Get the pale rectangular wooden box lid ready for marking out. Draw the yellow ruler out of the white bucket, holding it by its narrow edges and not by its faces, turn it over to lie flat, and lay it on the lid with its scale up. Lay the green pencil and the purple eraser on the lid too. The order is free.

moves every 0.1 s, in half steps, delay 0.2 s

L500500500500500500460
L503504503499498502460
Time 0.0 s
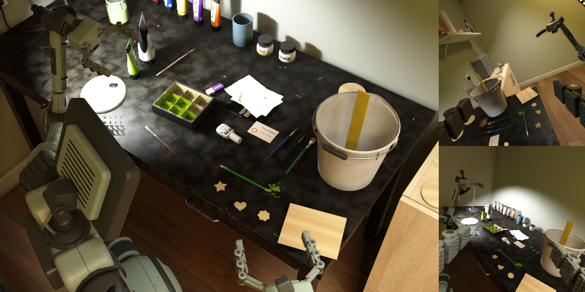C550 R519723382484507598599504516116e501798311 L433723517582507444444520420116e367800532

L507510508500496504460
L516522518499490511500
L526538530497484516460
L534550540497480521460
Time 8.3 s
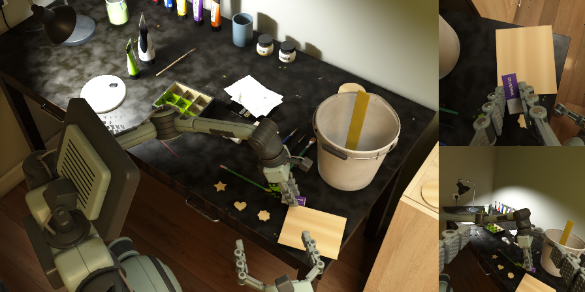C550 R519723382484507598599504516116e501798311 L542792448534594493479500402021e459770498

L528532429498514499500
L520528452498510499500
L513520471499506497500
L505510489
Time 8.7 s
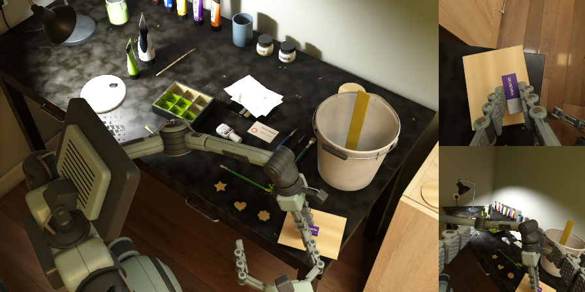C550 R519723382484507598599504516116e501798311 L549798433533594489468500405021e464771486

L501504498
hold
hold
L499512502
L501524503
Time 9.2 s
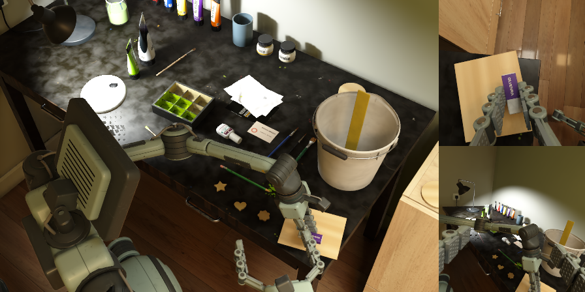C550 R519723382484507598599504516116e501798311 L550800431534593488467500406021e464771486

L502528501
L502526501500502500500
L500522500
L500516500
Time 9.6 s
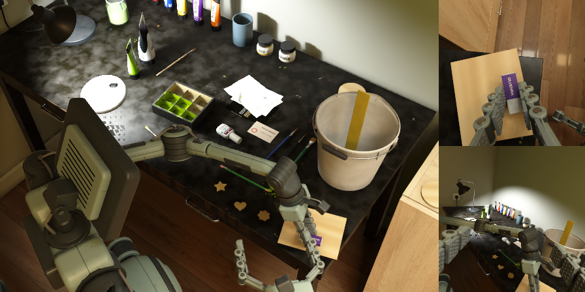C550 R519723382484507598599504516116e501798311 L550804431534593488467500406021e464775486

L500510500
L499508502500500500510
hold
L500500500
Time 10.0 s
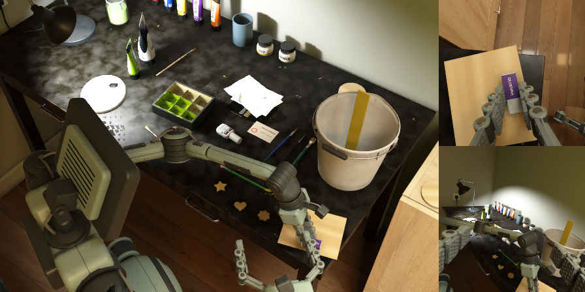C550 R519723382484507598599504516116e501798311 L550808431534593488466500406021e463776487

hold
hold
hold
hold
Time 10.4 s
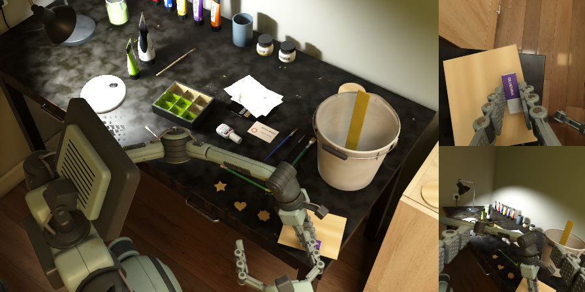C550 R519723382484507598599504516116e501798311 L550808431534593488466500406029e463776487

hold
L500490500
L499474502500500500497
L493454510
